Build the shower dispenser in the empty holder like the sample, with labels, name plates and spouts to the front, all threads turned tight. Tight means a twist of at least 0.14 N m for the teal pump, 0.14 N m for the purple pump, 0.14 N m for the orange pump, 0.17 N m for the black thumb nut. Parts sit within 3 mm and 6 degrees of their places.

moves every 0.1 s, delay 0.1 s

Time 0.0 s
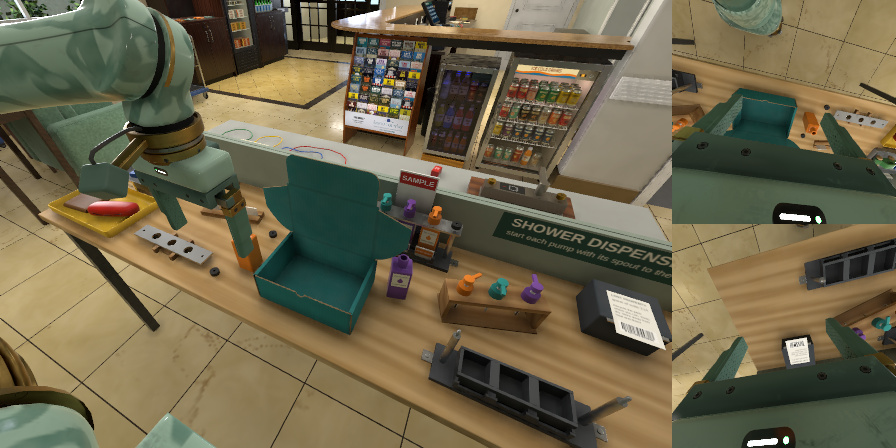C541 R634584282500600499410500544110e630543211 L456567319500600501410500543110e386522303 E526541

hold
R500503500 L500503500e500507502
R500511500e502506500 L500510500e501521506
R500519500e503511499 L500518501e502534509
R500521500e503516500 L500521501e502537509
R500517500e503516500 L499518500e502533508
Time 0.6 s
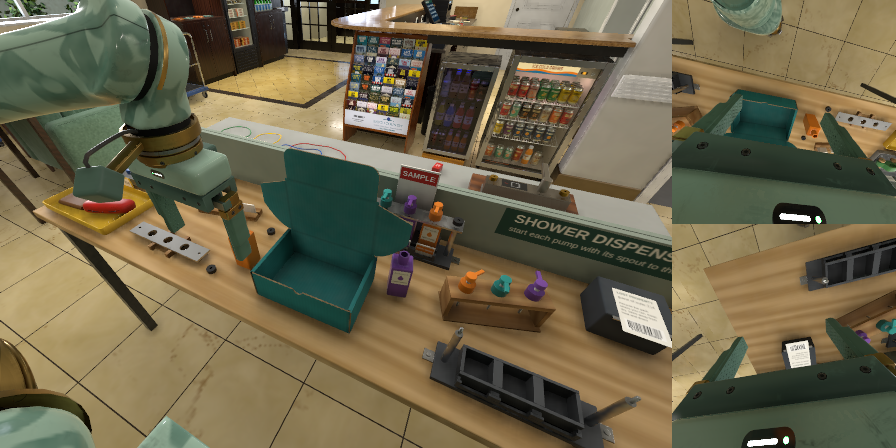C541 R633585280500600499410500544110e630541209 L455567317500600500410500544110e385528304 E526541

R500508499 L499510499e501524506
L499503498e501511503
Le501502501
hold
hold
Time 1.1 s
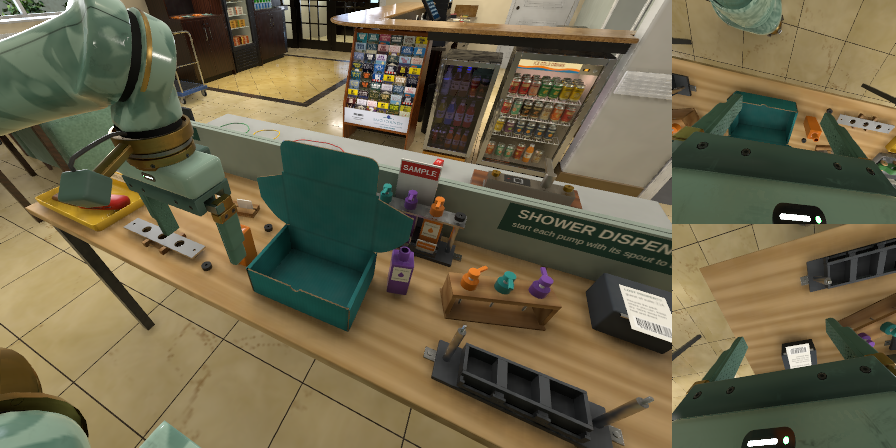C541 R633584279500600499410500544110e630541208 L454567316500600500410500544110e385531305 E526541

hold
E491505
E468517
E437533
E414546
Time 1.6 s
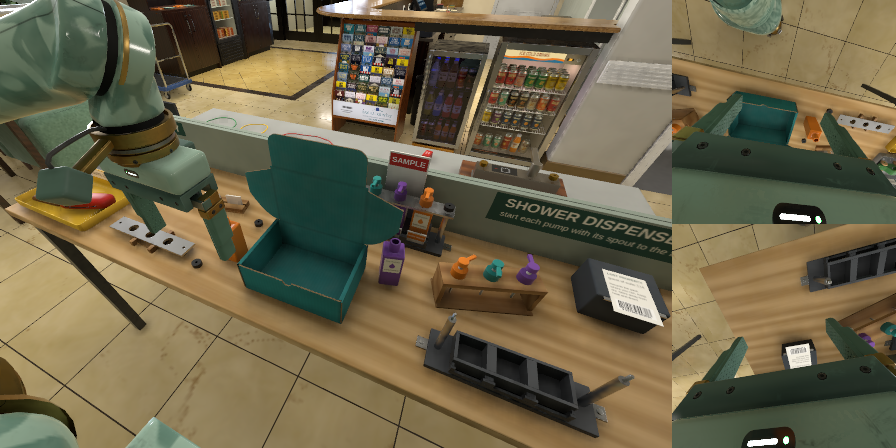C544 R627582294500600499406500534110e632539223 L445566311500600500406500534110e377530292 E520544

E410548
E430538
hold
hold
hold
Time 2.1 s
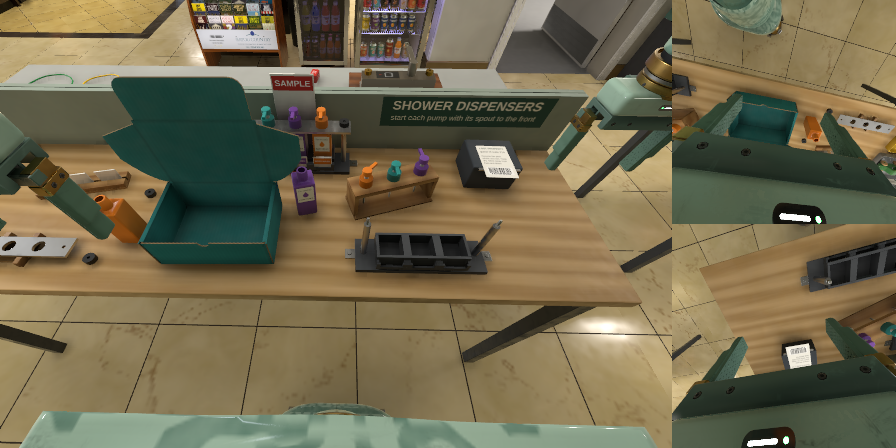C555 R598579335500600499400500501110e626536270 L421562291500600500400500500110e363526251 E500555

hold
hold
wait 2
R492504494500499500500
R482509489
R473515484500498500500
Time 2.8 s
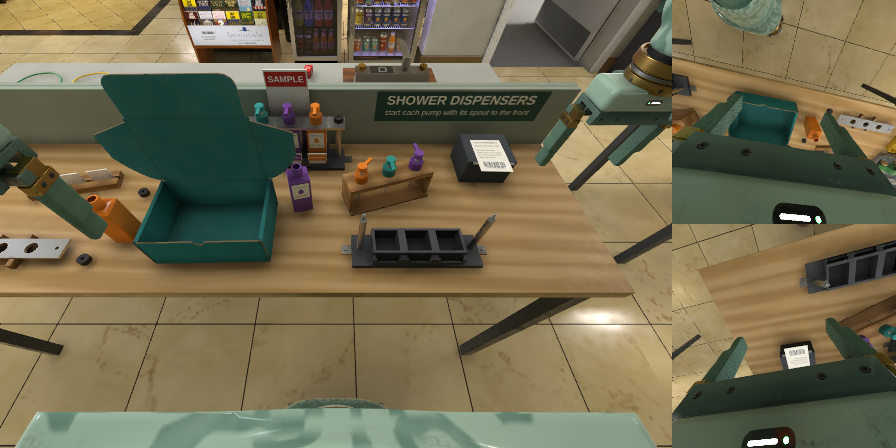C555 R594581333500600499400500499110e626536270 L420562291500600500400500500110e363526250 E500555

R466519480500497500500
R461521477501497500500
R459522475501497501500
R461521477500497501500
R465519479500497501500
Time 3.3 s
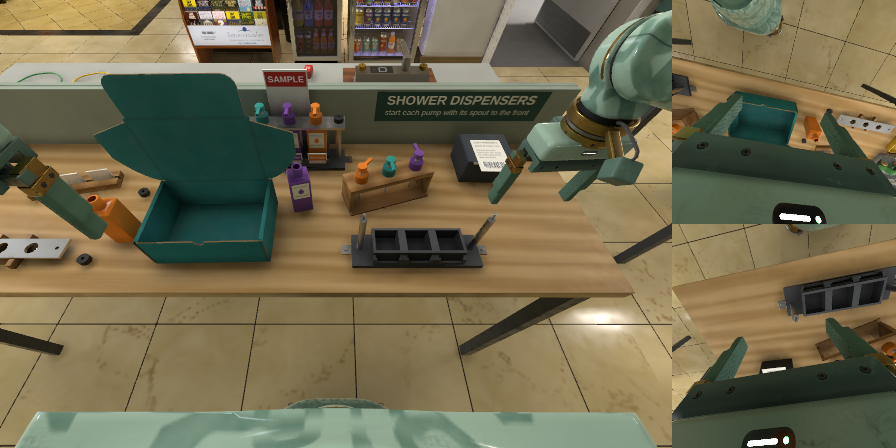C555 R574592322500600500400500494110e626540271 L421562291500600500400500500110e363526250 E500555

R473514484
R481510489500498500500
R490505494
hold
hold
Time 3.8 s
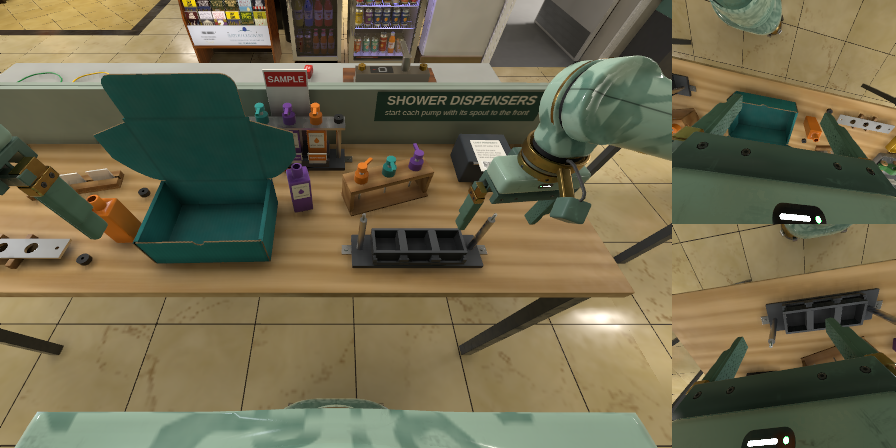C555 R565597316500600500400500491110e624542274 L421562291500600500400500500110e363526250 E500555

hold
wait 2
B500503500
B501508500
B502514500
L498500500 B503519500
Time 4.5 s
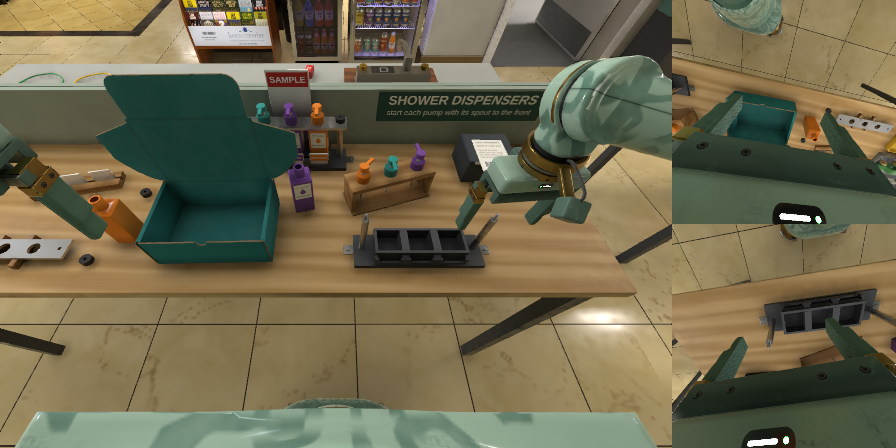C555 R565597316500600500400500491110e623543274 L420562291500600500400500500110e363526250 E500555

B504525500
B504530500
B505535500
B506540500
B506544500
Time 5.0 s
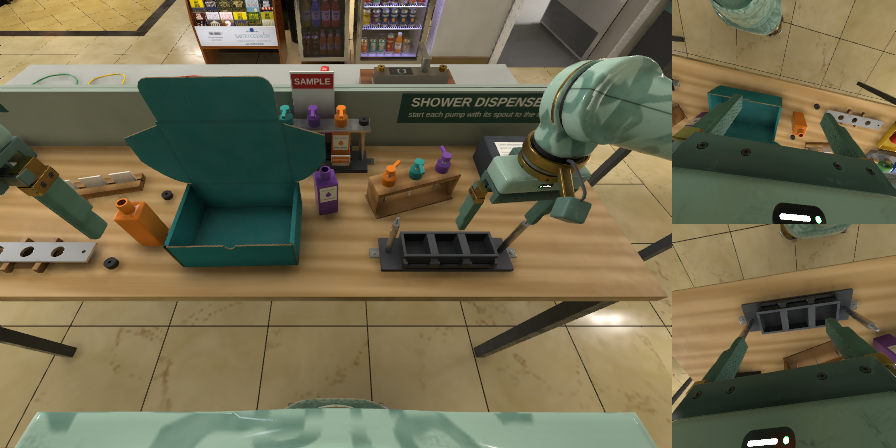C555 R565597317500600500400500491110e623543274 L420562291500600500400500500110e363526250 E500555

B506548500
B507552501
B508556501
B508559500
B509561500
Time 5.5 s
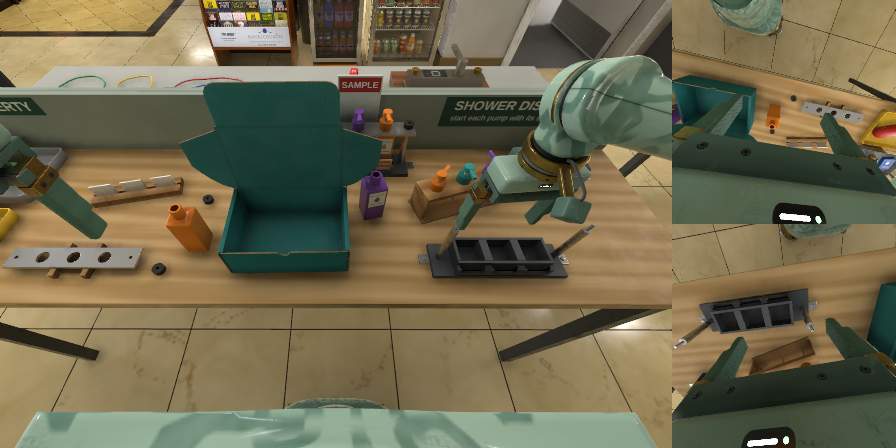C555 R565597316500600500400500491110e624542274 L421562291500600500400500500110e363526250 E500555

B509563500
B509564500
B509565500
B509566501
B509566500
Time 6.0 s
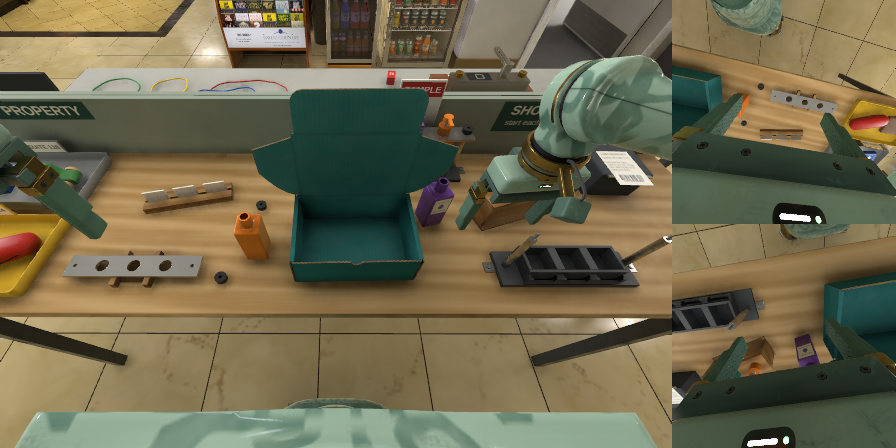C555 R565597316500600500400500491110e624542274 L420562291500600500400500500110e363526250 E500555

B509566500
B509565500
B509563501
B509561500
B509559500
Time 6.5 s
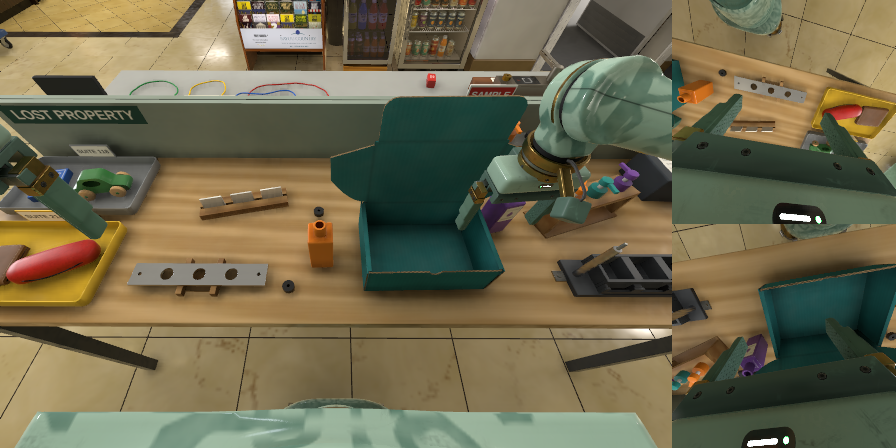C555 R565597316500600500400500491110e624542274 L421562291500600500400500500110e363526250 E500555

B508556500
B507553501
B507549500
B506545500
B506541500
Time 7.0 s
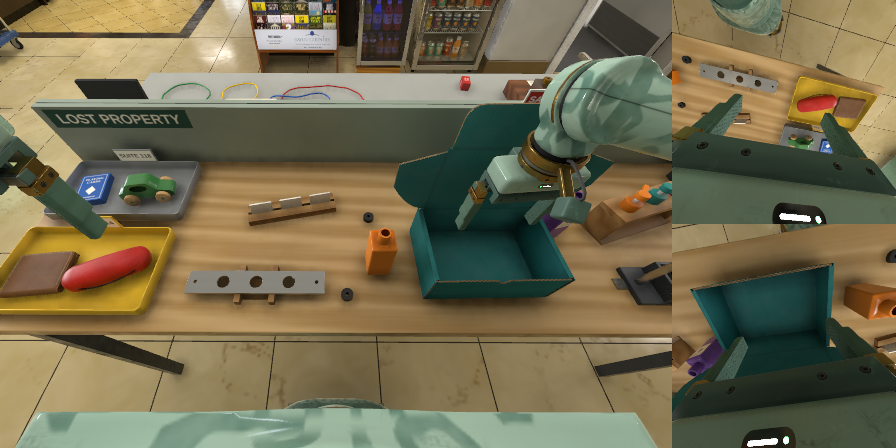C555 R565597316500600500400500491110e624542274 L421562291500600500400500500110e363526250 E500555

B505537500
B504531500
B503526500
B503520500
B502515500
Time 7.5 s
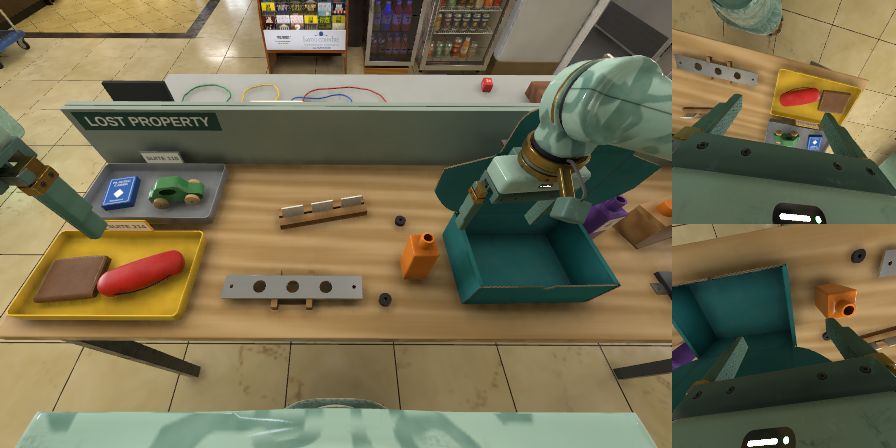C555 R565597316500600500400500491110e624543274 L421562291500600500400500500110e363526250 E500555

B502509500
B501504500
hold
hold
hold
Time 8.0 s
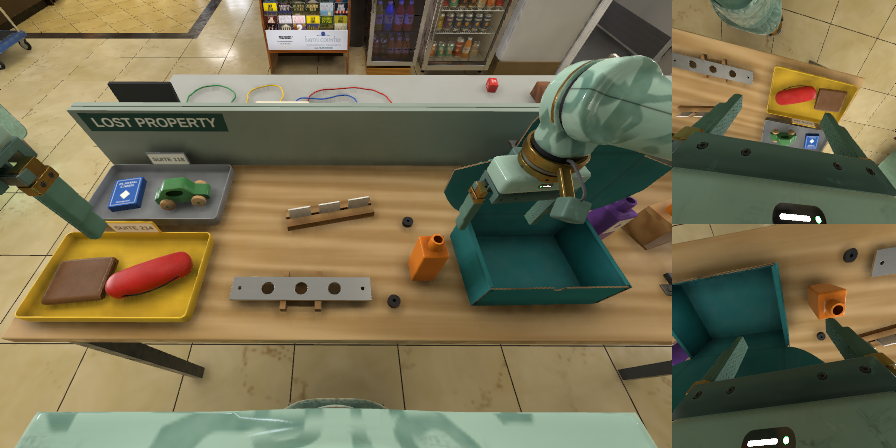C555 R565597316500600500400500491110e623542274 L420562291500600500400500500110e363526250 E500555

hold
L506506506500504500460
L514513514500510500460
L522521523500515500460
L528526529500519500460
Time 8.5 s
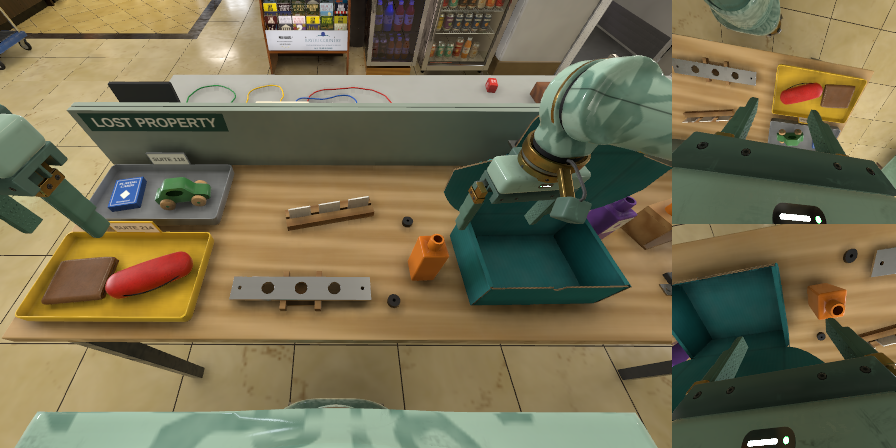C555 R565597316500600500400500491110e624543274 L426567296500600500401500513054e366525258 E500555

L532530533500522500475
L534532535501524499500
L535534536501525499500
L535534536501525499500
L535533536501524499500
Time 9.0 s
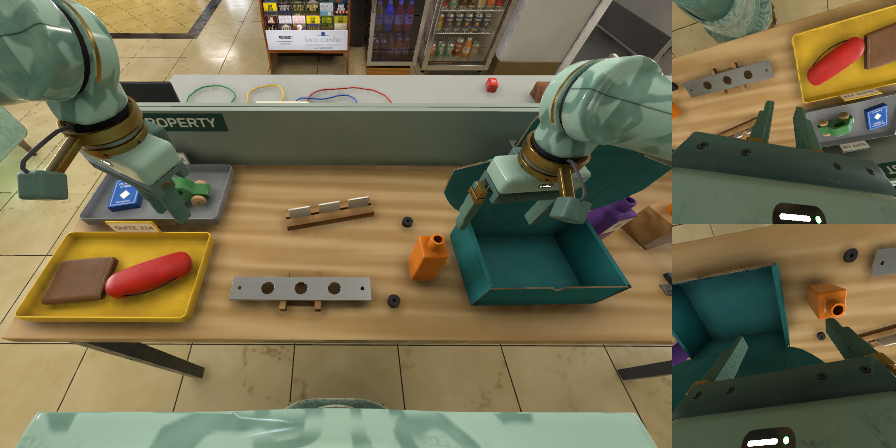C555 R565597316500600500400500491110e624542274 L444585315500600499415500553029e379532282 E500555

L535533536501524499500
L535533536501525499500
L535534536501525500500
L535534536501524500500
L535533536501524499500
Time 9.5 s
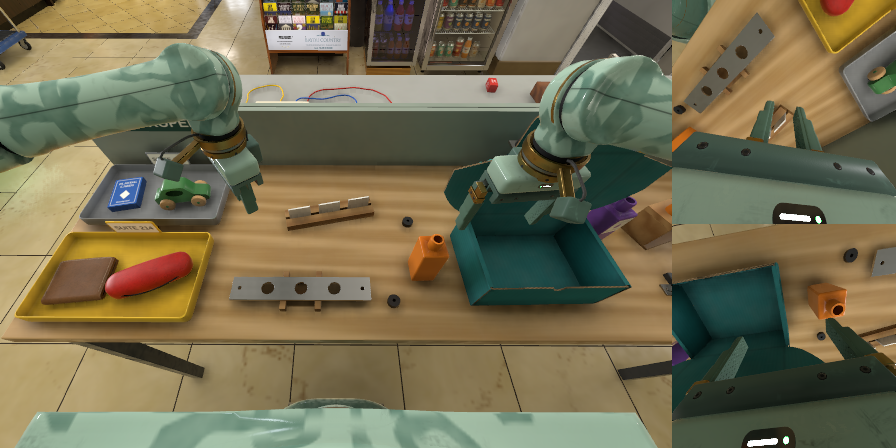C555 R565597316500600500400500491110e624542274 L462603334499600499447501585029e400547298 E500555

L533531533502523499500
L529528530502520499500
L522521523501515500500
L515514516501511500500
L508507508
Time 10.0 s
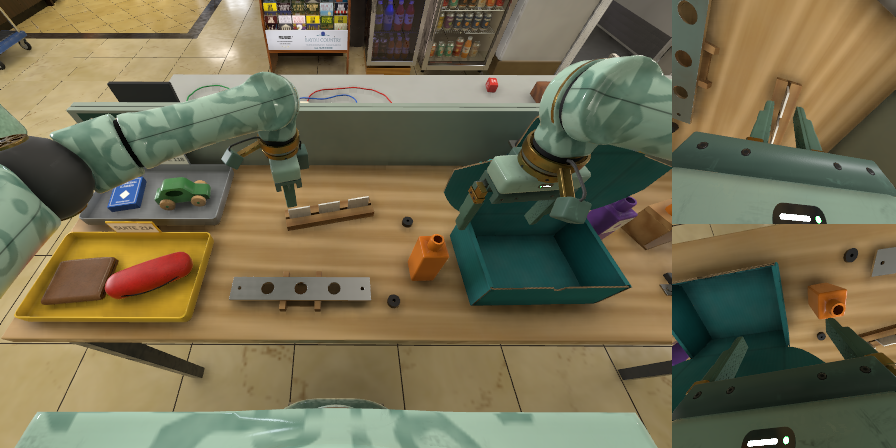C555 R565597316500600500400500491110e624542274 L476616348499600499477501597029e419557303 E500555

hold
hold
hold
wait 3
L500499500
L500501500500501500500
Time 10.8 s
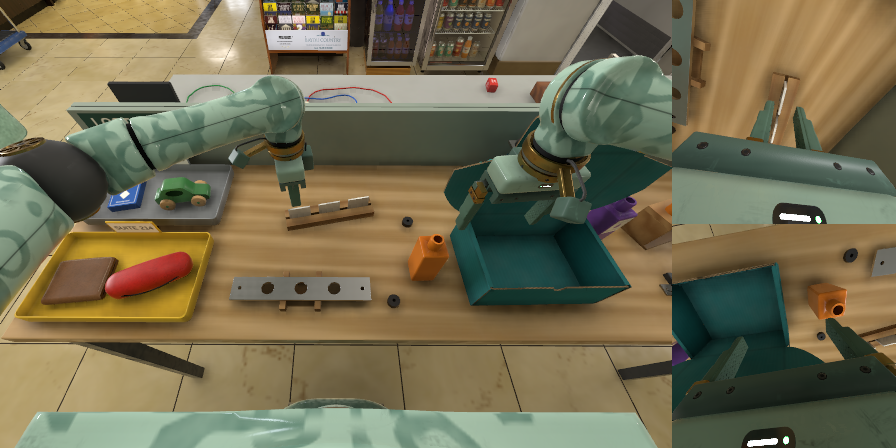C555 R565597316500600500400500491110e624542274 L476617349500600500478500598029e420557303 E500555

L502512499
L504523498
L504524499
L502519499
L500511499
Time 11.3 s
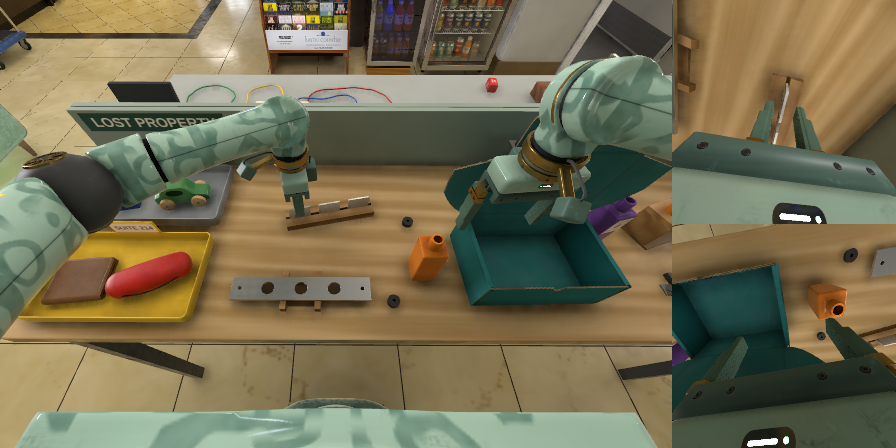C555 R565597316500600500400500491110e624542274 L478626348500600499479500598029e422563302 E500555

hold
hold
L500499499500500500472
hold
hold
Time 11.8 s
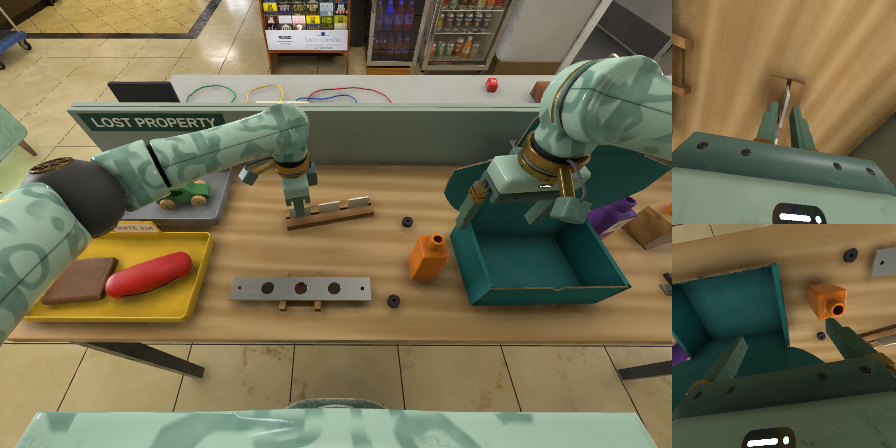C555 R565597316500600500400500491110e624542274 L478627348500600500479500598003e422563302 E500555

hold
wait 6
R491499494500494500460 L500488499
R481499488500487500460 L499476498501502500500
R469500482500479500460 L494470495501509500500
R460500478500473500460 L490468490500518500500
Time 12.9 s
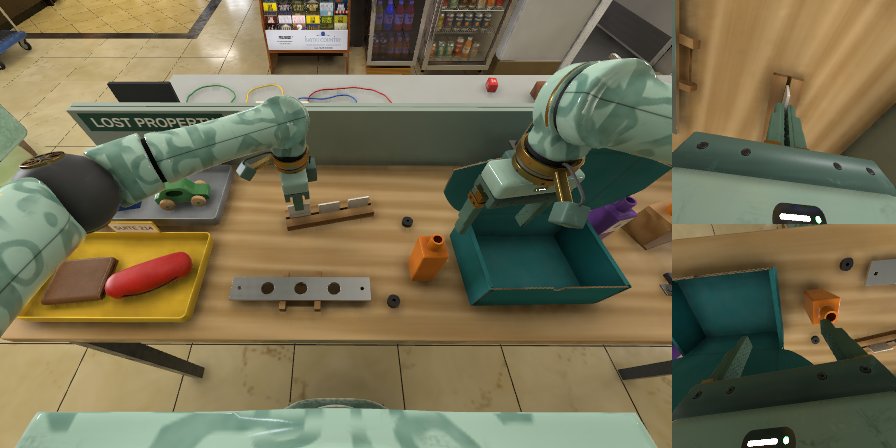C555 R560597313500600500402500478070e621543277 L477621348500600501482499598003e419559303 E500555

R452500475500468500460 L485463484499529500500
R448500476500464500478 L481459478499539500500
R445500488500462500500 L478456475499544500500
R444500504500462500500e451512536 L476454474499546500500
R449501522500465500500e450515530 L476454474499547500500
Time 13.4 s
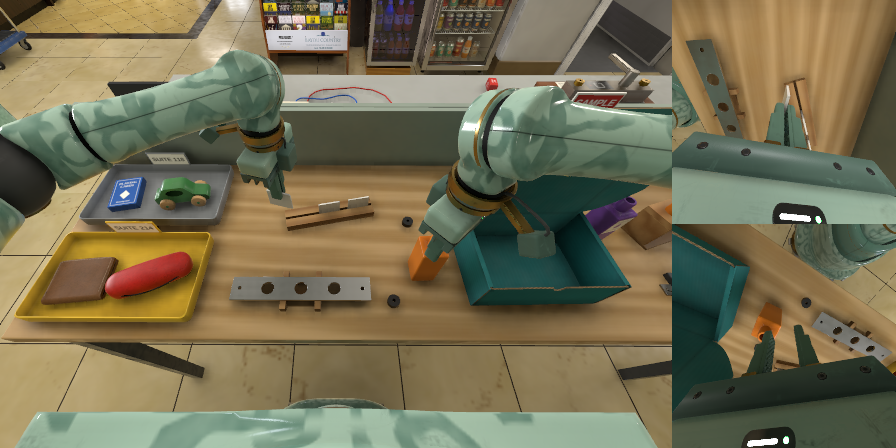C555 R533597304500600501435501424028e601547295 L468600338500600501544499590003e404550299 E500555

R456502536500470500500e454514523 L477455475499547501500
R463502546500474500500e457513517 L477454474500547501500
R467502550501477500500e458513513 L478455475500546500500
R469502551501479501500e457512510 L480460477499541500500
R469503551501479501500e454512508 L483466481499534501500
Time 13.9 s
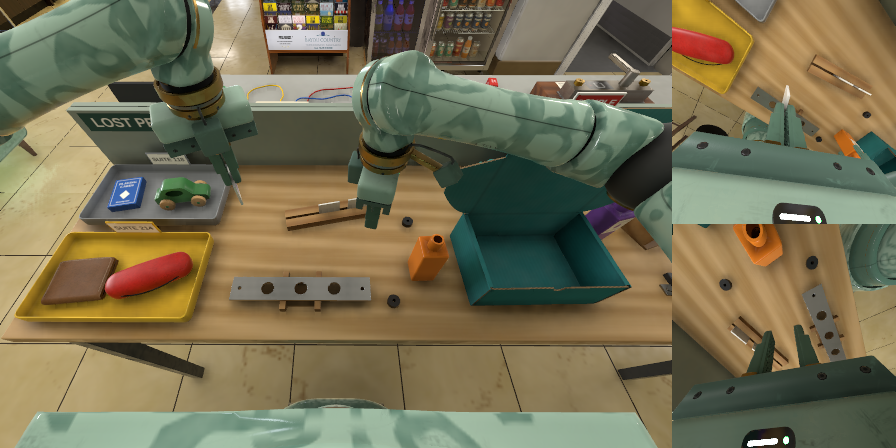C555 R511598325501600499482500402028e577553304 L456576324501600501597499526003e391539293 E500555

R470506552501479500500e449511505 L487474486499526501500e488481491
R472511549501480500500 L491483490499518500500e491481492
R477522540501484500500 L496491494499509500500
R485532528502489500500 L499497498500503500500
R493532516502494501500
